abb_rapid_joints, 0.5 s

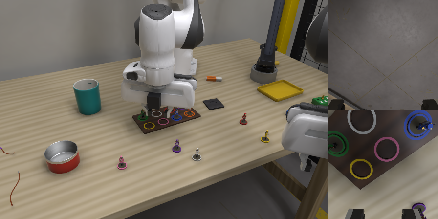R joints -11 14 20 150 -16 18 15, 481 -272 74, 0 0 -100, -14 99 0, 38. L joints 21 27 0 109 0 43 21, 648 134 148, 0 0 -100, 0 100 0, 80. Camera 1080 -36 508, -78 -28 -55, -34 94 0
T_ROB_R: MoveAbsJ [-10.8,13.8,19.7,149.6,-15.5,18.1,14.9], vmax, fine, tool0;
T_ROB_R: g_MoveTo 38.5;
T_ROB_L: MoveAbsJ [20.9,27.3,0.2,109.3,-0.2,43.4,21.1], vmax, fine, tool0;
T_ROB_L: g_MoveTo 80.0;

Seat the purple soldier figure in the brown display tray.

T_ROB_R: MoveAbsJ [-3.4,22.9,19.4,136.6,-19.7,22.8,17.6], vmax, fine, tool0;
